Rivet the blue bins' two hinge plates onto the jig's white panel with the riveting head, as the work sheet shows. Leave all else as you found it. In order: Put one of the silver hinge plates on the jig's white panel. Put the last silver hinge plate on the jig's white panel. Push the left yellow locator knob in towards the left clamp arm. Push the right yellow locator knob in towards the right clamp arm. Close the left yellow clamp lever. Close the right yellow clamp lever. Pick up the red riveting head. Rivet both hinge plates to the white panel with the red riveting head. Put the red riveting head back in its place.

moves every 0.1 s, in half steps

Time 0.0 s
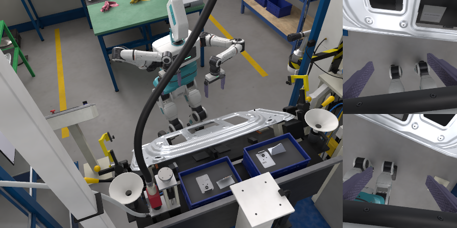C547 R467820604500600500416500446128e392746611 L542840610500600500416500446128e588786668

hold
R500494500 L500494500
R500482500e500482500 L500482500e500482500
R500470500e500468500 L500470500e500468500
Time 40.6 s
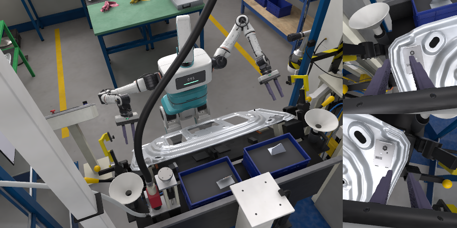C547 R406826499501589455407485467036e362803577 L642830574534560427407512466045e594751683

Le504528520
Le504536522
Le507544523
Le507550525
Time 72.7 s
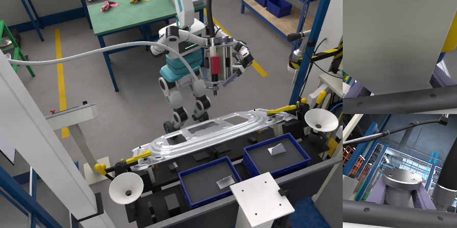C547 R565743622545447428410473464045e478737646 L549805590425528440459551575090e601814701

B543502535
R514476519 B551502542
L495474489 B557502547
B562503551
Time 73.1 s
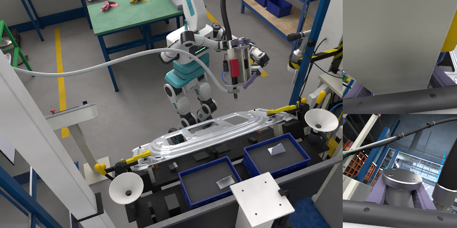C547 R593743615554447435416473453045e501737628 L581806580433528431450552569090e616814697

R508474519 L493474491 B564503552
B564503552
B562503550
B557503547
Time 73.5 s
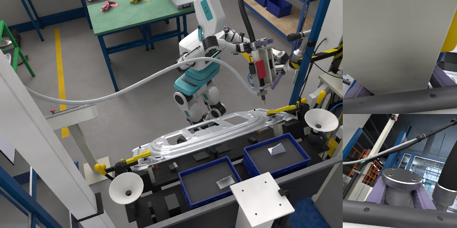C547 R626744611564447444425473440045e533737609 L621806574445528421440553560090e636814696

B550502542
B542501535
R496470519 B533501527
L483472488 B522501518
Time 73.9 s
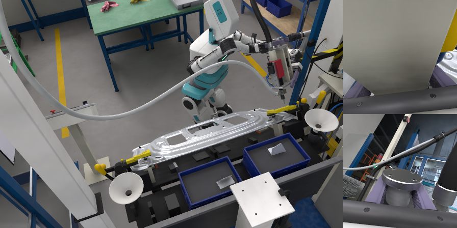C547 R648744611569447451431473433045e557737599 L646806574454528416434553553090e650814697

R494470517 L480472486 B510500509
hold
hold
hold
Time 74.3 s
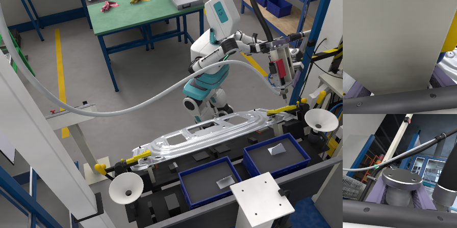C547 R648743611569447451432473432045e560737598 L647805574455528415434553553090e652814697

L491476489
hold
hold
hold
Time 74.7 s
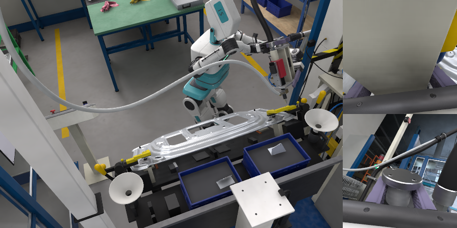C547 R648744611569447451432473432045e560737598 L647805574455528415434553553090e652814697

R495496509500500500500 L495494507500500500500
hold
hold
L486462487
